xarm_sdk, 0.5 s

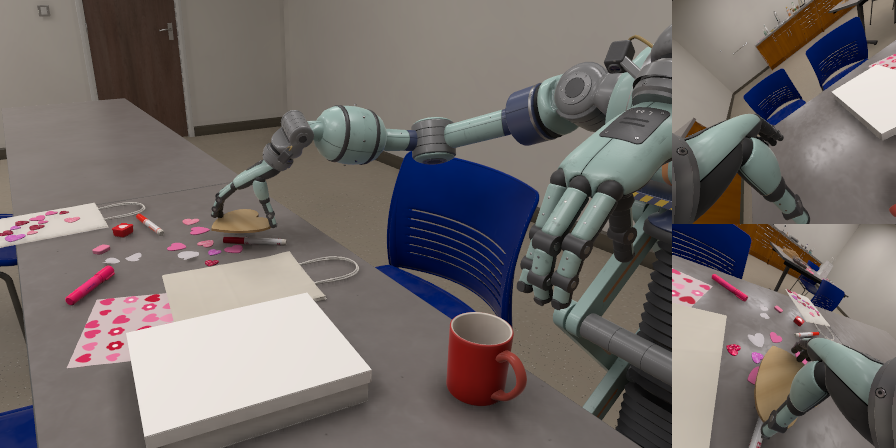R 538 -648 56, 1 2 -100, 74 -67 -1, 96, tips 16 -1 125, 21 128 109, 2 123 116, -13 129 106. L 544 127 276, 0 0 -100, -100 0 0, 96, tips 15 12 123, 21 -106 124, 4 -106 125, -13 -107 122. Camera 930 378 480, -47 -80 -37, -86 51 -1
right.set_servo_cartesian([537.8, -647.6, 55.7, -179.3, -1.3, 48.0])
right.set_gripper_position(850)
right.move_thumb(16.4, -1.0, 125.4)
right.move_index(21.0, 127.6, 109.2)
right.move_middle(1.6, 123.0, 116.0)
right.move_ring(-12.7, 128.9, 106.3)
left.set_servo_cartesian([543.9, 127.2, 276.5, 180.0, 0.1, -89.9])
left.set_gripper_position(850)
left.move_thumb(15.0, 12.0, 123.1)
left.move_index(21.1, -105.6, 124.2)
left.move_middle(4.0, -106.2, 125.3)
left.move_ring(-12.6, -106.9, 121.5)

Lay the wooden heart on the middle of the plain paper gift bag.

right.set_servo_cartesian([581.0, -530.8, 55.5, -179.1, -1.5, 58.8])
right.move_thumb(16.3, 18.4, 127.8)
right.move_index(21.0, 127.6, 109.3)
right.move_middle(3.0, 105.7, 120.5)
right.move_ring(-12.7, 128.8, 106.0)
left.set_servo_cartesian([543.8, 127.2, 276.6, 180.0, 0.0, -89.9])
